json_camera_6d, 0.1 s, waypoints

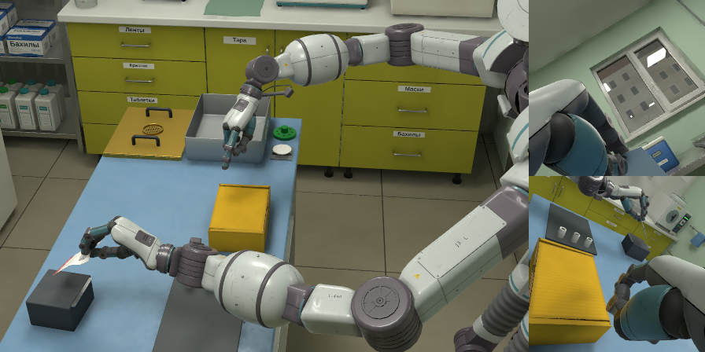R -78 -59 2113, -10 90 42, -57 30 -77, 0, tips 44 96 117, 40 136 149, 7 50 80. L -385 165 1684, -85 32 43, 49 78 39, 0, tips 21 -50 153, 30 -64 155, 6 -68 154. Base. Camera 1247, 0 -84 -55
{"right": {"position": [-0.078, -0.059, 2.113], "rotation": [0.818, 0.320, -0.479, -0.566, 0.297, -0.769], "gripper": 0.000, "thumb": [0.044, 0.096, 0.117], "index": [0.040, 0.136, 0.149], "middle": [0.007, 0.050, 0.080]}, "left": {"position": [-0.385, 0.165, 1.684], "rotation": [0.207, -0.544, 0.813, 0.493, 0.776, 0.394], "gripper": 0.000, "thumb": [0.021, -0.050, 0.153], "index": [0.030, -0.064, 0.155], "middle": [0.006, -0.068, 0.154]}, "base": [0.000, 0.000, 0.000]}

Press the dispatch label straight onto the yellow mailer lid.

{"right": {"position": [-0.078, -0.060, 2.113], "rotation": [0.816, 0.318, -0.482, -0.568, 0.288, -0.771], "gripper": 0.000, "thumb": [0.044, 0.097, 0.117], "index": [0.040, 0.136, 0.149], "middle": [0.007, 0.050, 0.080]}, "left": {"position": [-0.308, 0.121, 1.742], "rotation": [0.212, -0.540, 0.815, 0.491, 0.780, 0.389], "gripper": 0.000, "thumb": [0.023, -0.060, 0.150], "index": [0.029, -0.055, 0.151], "middle": [0.006, -0.066, 0.153]}, "base": [0.001, 0.000, -0.001]}
